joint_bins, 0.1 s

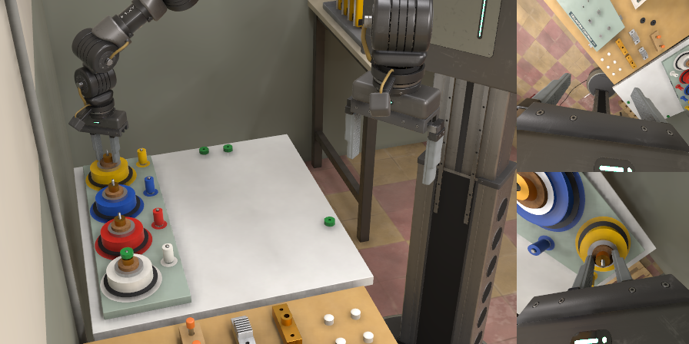R joints 70 66 -108 52 -55 15 -119, 413 -703 84, 0 0 -100, 35 -94 0, 33. L joints 126 6 -126 73 -71 43 152, 603 142 468, 0 0 -100, 0 -100 0, 110. Torso joints 935. Base. Camera 1431 542 1041, -66 -51 -54, -60 80 -3

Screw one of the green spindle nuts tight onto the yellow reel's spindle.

135 132 128 135 122 125 126 93 128 128 128 129 128 128 128 255 128 128 128 128
